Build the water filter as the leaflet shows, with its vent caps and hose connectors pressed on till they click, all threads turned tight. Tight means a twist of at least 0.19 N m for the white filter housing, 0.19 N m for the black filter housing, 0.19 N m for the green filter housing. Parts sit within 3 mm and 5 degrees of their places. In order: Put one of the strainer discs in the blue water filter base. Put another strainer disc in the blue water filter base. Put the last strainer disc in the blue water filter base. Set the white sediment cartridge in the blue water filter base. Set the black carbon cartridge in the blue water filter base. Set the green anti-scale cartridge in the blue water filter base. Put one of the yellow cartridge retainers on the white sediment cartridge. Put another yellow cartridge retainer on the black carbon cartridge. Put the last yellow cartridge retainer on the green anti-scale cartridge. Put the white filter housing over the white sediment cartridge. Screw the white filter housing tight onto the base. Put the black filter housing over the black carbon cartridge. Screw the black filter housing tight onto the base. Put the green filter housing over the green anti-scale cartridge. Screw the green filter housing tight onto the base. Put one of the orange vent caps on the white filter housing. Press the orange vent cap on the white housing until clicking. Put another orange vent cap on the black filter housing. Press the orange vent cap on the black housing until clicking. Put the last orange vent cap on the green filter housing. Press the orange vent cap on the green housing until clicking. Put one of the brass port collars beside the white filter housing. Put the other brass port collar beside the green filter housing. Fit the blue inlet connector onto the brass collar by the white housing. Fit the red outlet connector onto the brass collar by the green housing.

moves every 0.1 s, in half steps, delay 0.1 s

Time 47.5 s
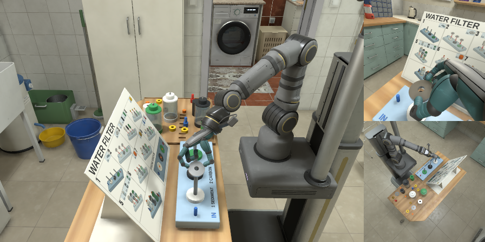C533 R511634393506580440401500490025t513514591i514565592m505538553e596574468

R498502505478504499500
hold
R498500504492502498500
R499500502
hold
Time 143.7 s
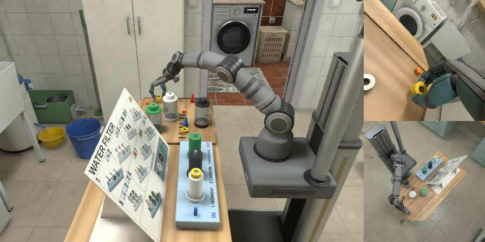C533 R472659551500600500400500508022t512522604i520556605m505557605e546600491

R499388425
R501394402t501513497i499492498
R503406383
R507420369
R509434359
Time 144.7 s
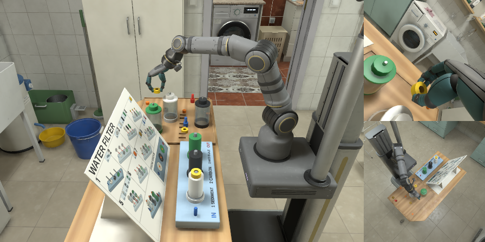C533 R475629507500600501400500508022t512522605i520556605m506557605e566579468

R535480351498498499500
R538484350
R542488350
R546490352
R551494354500498500500
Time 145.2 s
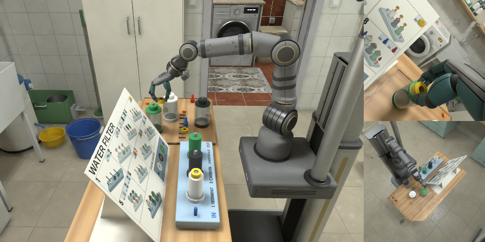C533 R482626479500600500400500507022t512522605i520556605m506557605e584574469

R555496356
R558500357
R562502359
R566506361
R569510362e513500506
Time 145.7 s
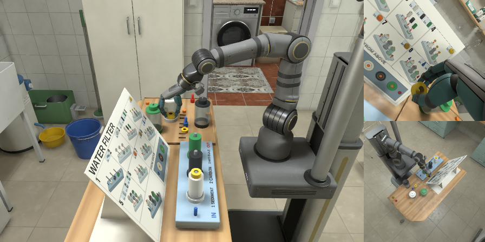C533 R492626451500600500400499506022t512522605i520556605m506557605e593574474

R572514366
R574516371
R571520383t501514496i499493498m499494497
R564520399
R550522424
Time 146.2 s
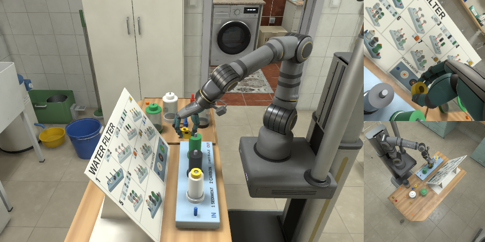C533 R506629426499600500400499506022t512522604i520556605m505557605e595574474

R536520446
R521514468
hold
hold
hold
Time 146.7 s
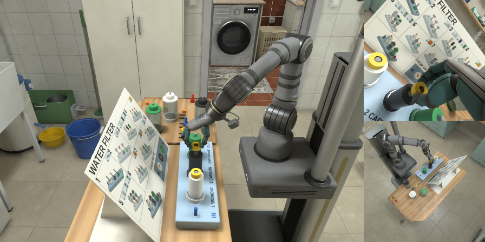C533 R512632417499600500400499506021t512522604i520556605m505557604e594574472

R499500502
hold
hold
hold
R498500504
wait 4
R497502501499498497500
R497502501497498497500
R497506501
R497510501496500498500
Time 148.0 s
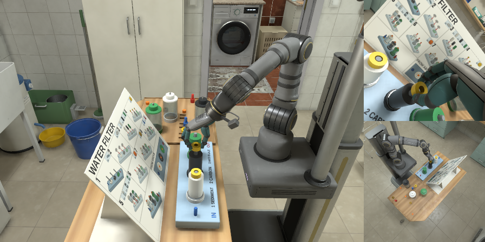C533 R512632417500600500400500505021t512522604i520556605m505557604e594574472

R497512501
R497514501
R499516502
R499518502
R499518502
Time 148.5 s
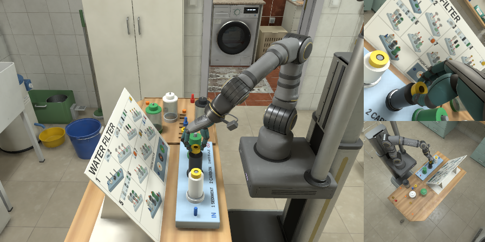C533 R511634417501600498400501506021t512522604i520556605m505557604e594574472

R499516502
R499512502
hold
hold
hold
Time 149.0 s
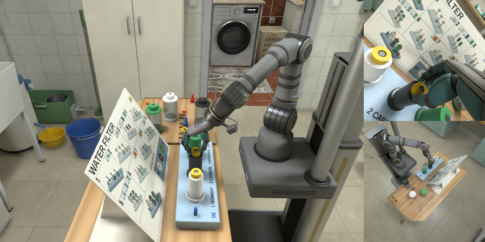C533 R511637417501600498400501506021t512522604i520556605m505557604e594574471

hold
Rt500507498i500497499m500497499
R499498502500502500500t501500500i500499500m500499500
R499498502500504500500t500499500i500501500m500501500
R497496501t500499500i500502500m500502500
R497486501t500499500i500503500m500503500
R497472503t500498500i500503500m500503500
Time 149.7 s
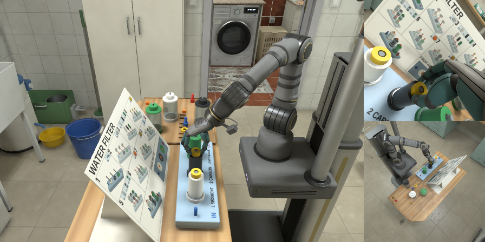C533 R511637417501600498400501507025t513520605i520557605m505558605e594574471

R487460514500502500500t500494500i500506500m500506500
R473456530t500497500i500503500m500502500
R452466557500504500500t500494500i500506500m500505500
R434482582500506500500t500496500m501503500
R426500609500510500500
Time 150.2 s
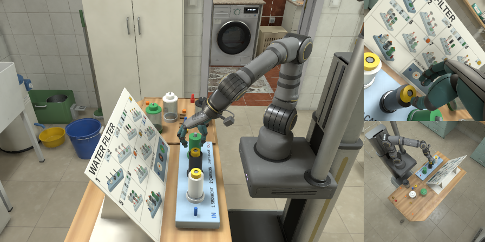C533 R508631420501600498400501508035t512516605i520563605m505564605e594574472

R425516626500512500500
R435530637502514501500
R448540643502514501500
R466548647502516501500
R480552649502516501500
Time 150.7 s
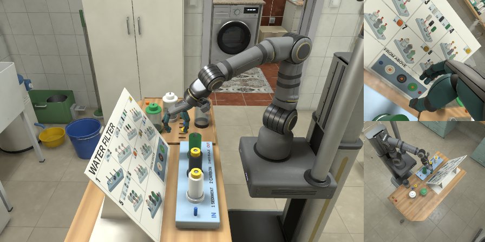C533 R496634443501600499401501515041t512512605i520566605m506566605e593574472

R499558647502516501500e513502524
R513562645502514501500
R529570639502514501500
R540574630502512501500
R546576611502510501500
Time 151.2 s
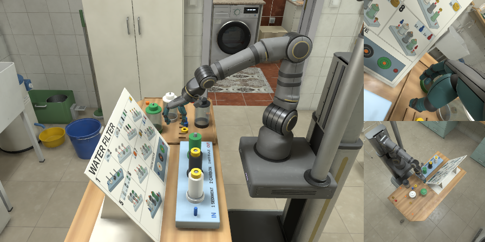C533 R495645470500600499403501525041t512512605i520566605m506566605e595574476

R544572591502508501500
R536564565
R525552542
R512534521
hold
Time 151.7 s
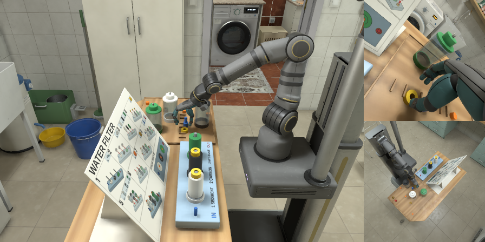C533 R503658487500600500405500530041t512512605i520566605m506566605e598575477

hold
hold
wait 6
R498506499
R499512497
R501522498
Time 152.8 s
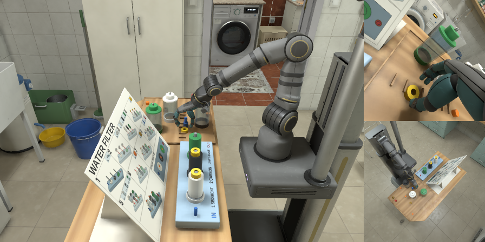C533 R504660488500600500405500530041t512512605i520566605m506566605e597574477

R500526500
R500526500498502499500
R499524502t500504500i500497500m500498500
R499518502500500500500i500499500m500499500
R499512502500498500500t501508499i499497500m500497500
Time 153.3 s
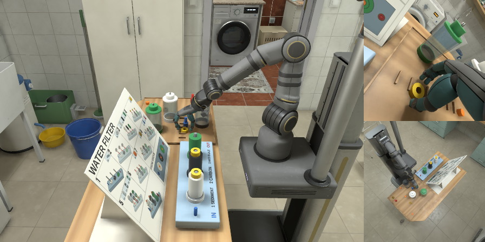C533 R504664488500600500405500531040t512513605i520566605m506566605e594574475

Rt500504500i500495500m500496501
R498504499500500500500t500504500i500495500m500496500
Rt500503500i500495500m500495500
R498500499500502500500t500503500i500494500m500495500
R499500502t500504500i500494500m500495500
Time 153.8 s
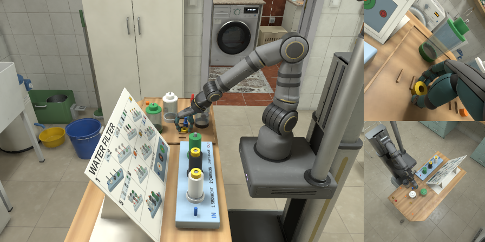C533 R504666488500600500405500530027t513520604i520560605m506561605e593574474

R499498502t500499500i500499500m499500500
R499490502t501506499i499498499m500498499
R500476500t501511497i499496498m500496498
R502454492t501514496i499494498m500494498
R505434480
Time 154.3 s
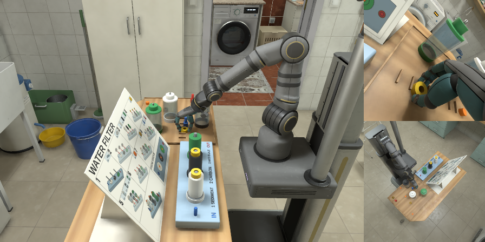C533 R504665488500600500405500531024t513521604i520557605m505558605e594574475

R512414459i499492498m500494498
R518402436e569516536
R524396414500498500500
R527398398
R527404387
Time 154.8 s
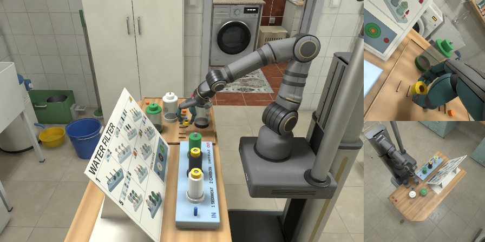C533 R506650480500600500405500530023t512522604i520557605m506558605e605576480

R525410377
R523420372499498497500
R520430369
R517450376
R513472389500498500500
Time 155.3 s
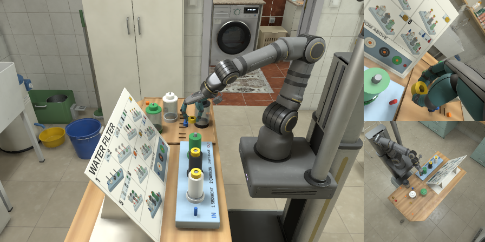C533 R511633457500600500404500530023t512522604i520557605m506558605e609577481

R507498417
R504514447
R501518474
Rt502513497
hold
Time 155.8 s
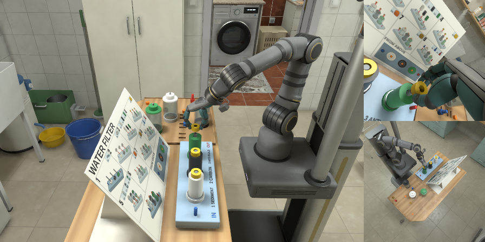C533 R512631441500600500404500529023t512522604i520557605m506558605e605575477

R497502501498500499500
R497500501
hold
hold
R499500502
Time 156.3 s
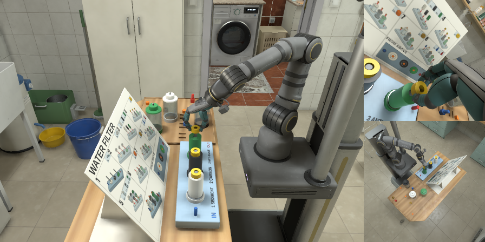C533 R512632441500600500404500529022t513522604i520557605m506558605e604575477

R499504502
R499508502
R498510499
R498512499
R497514501
R499516502
